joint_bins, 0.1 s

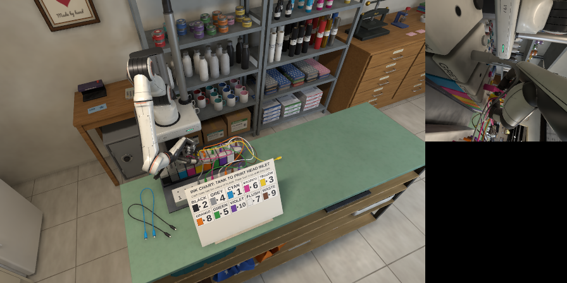R joints 18 31 114 3 112 98, 437 87 987, 19 83 -53, -97 23 1, 0, tips 24 53 154, 26 80 156, 9 64 89, -15 61 79, -31 59 73. Torso joints 585. Base. Camera 1250 -82 1960, -66 20 -73, 36 93 -7

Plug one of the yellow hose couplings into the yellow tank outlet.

129 128 127 127 129 127 1 128 128 128 128 128 128 128 128 128 128 128 128 128 128 128 128 128 128 128
